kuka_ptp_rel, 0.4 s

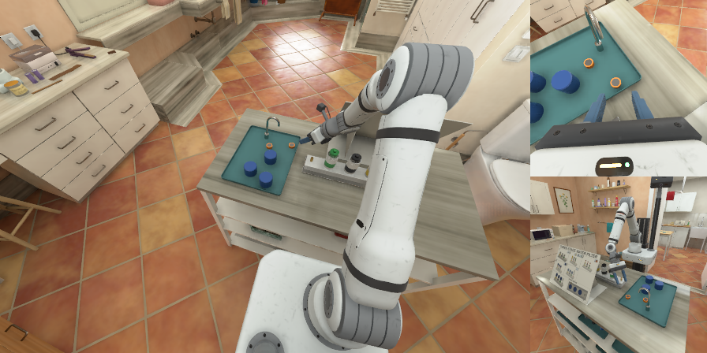R joints -4 38 105 71 34 65, 660 163 945, 31 56 -77, 86 -51 -2, 47. Torso joints 529. Camera -5 169 1551, 56 15 -81, 26 -96 0

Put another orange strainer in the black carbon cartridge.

PTP_REL {A1 -1.71, A2 3.49, A3 -3.28, A4 1.74, A5 1.89, A6 -4.05}
